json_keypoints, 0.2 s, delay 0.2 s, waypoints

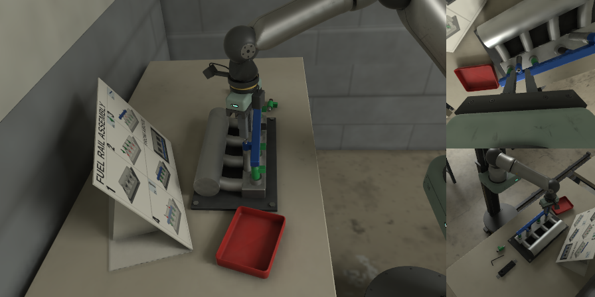R 603 -41 171, 0 0 -100, -31 -95 0, 18. Camera 542 707 729, 12 -77 -63, -99 -10 -8
{"arm": {"points": [602.7, -40.5, 291.1, 608.7, -23.1, 171.0, 596.9, -58.9, 171.1]}}

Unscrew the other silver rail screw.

{"arm": {"points": [603.1, -59.3, 313.7, 619.0, -51.1, 193.5, 584.9, -67.2, 193.8]}}
